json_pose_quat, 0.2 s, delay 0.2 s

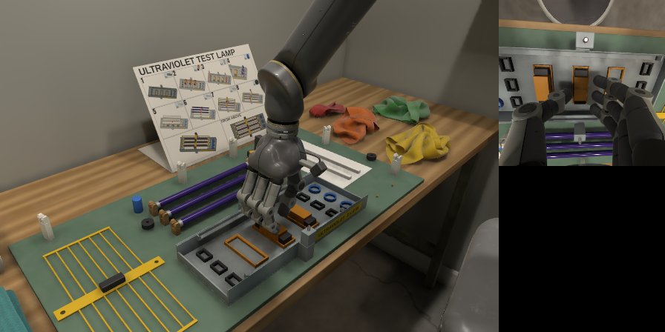R 511 -75 75, 0 7 -100, 19 98 7, 35, tips 0 -30 176, 30 28 179, 0 28 179, -30 28 178. Base. Camera 170 484 565, 51 -70 -50, -81 -59 1
{"arm": {"position": [0.511, -0.075, 0.075], "rotation": [0.004, -0.094, -0.995, -0.034], "gripper": 0.035, "thumb": [0.000, -0.030, 0.176], "index": [0.030, 0.028, 0.179], "middle": [0.000, 0.028, 0.179], "ring": [-0.030, 0.028, 0.178]}, "base": [0.000, 0.000, 0.000]}

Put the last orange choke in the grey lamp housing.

{"arm": {"position": [0.511, -0.075, 0.078], "rotation": [0.006, -0.094, -0.995, -0.034], "middle": [0.000, 0.029, 0.179]}}
